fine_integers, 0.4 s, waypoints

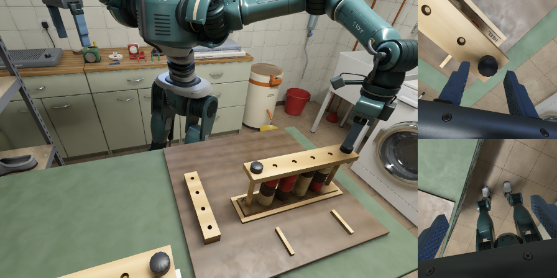R 416 21 383, 0 0 -100, 0 -100 0, 110. L 113 725 213, 0 0 -100, -100 7 0, 47. Base. Camera 706 691 544, -65 -46 -61, -60 80 4
41587,2143,38317,31409,-1,0,11000,11302,72520,21271,21403,-22941,-20,4662,0,0,0

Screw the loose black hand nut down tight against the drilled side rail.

41579,2120,38339,31414,0,2,11000,10611,67134,27421,21415,-22937,-12,4662,-2,-2,0
